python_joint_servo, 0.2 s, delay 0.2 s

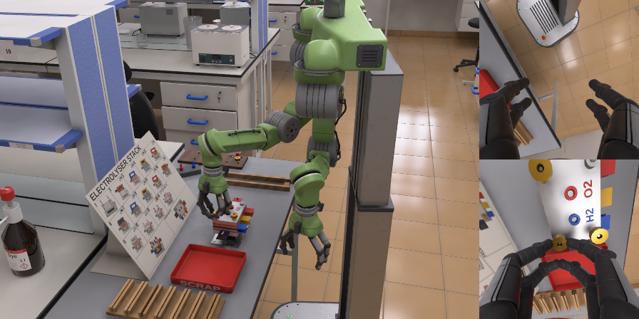R joints -45 -8 67 45 45 -125 -68, 403 132 121, 3 6 -100, -92 39 0, 18, tips 17 -16 146, 18 18 146, -18 5 142, -18 -5 142. L joints 78 -66 57 119 55 -141 -57, 114 347 131, 0 0 -100, -83 56 0, 93, tips 18 54 147, 18 -54 147, -18 -55 146, -18 55 147. Torso joints 817. Base. Camera 180 1517 1076, 8 -88 -48, -100 -8 -4
right.servo_j([-0.785, -0.135, 1.163, 0.794, 0.791, -2.189, -1.182])
right.gripper.move(0.018)
right.move_thumb(0.017, -0.016, 0.146)
right.move_index(0.018, 0.018, 0.146)
right.move_middle(-0.018, 0.005, 0.142)
right.move_ring(-0.018, -0.005, 0.142)
left.servo_j([1.356, -1.160, 0.993, 2.078, 0.958, -2.465, -0.990])
left.gripper.move(0.093)
left.move_thumb(0.018, 0.054, 0.147)
left.move_index(0.018, -0.054, 0.147)
left.move_middle(-0.018, -0.055, 0.146)
left.move_ring(-0.018, 0.055, 0.147)
torso.move(0.817)
base.move(0.000, 0.000, 0.000)

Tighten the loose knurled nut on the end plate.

right.servo_j([-0.785, -0.133, 1.186, 0.755, 0.770, -2.174, -1.016])
right.gripper.move(0.001)
right.move_thumb(0.018, 0.008, 0.134)
right.move_index(0.018, -0.014, 0.129)
right.move_middle(-0.018, -0.017, 0.128)
right.move_ring(-0.018, 0.017, 0.128)
left.servo_j([1.353, -1.157, 0.996, 2.072, 0.958, -2.466, -0.985])
left.move_index(0.018, -0.055, 0.147)
left.move_ring(-0.018, 0.055, 0.146)
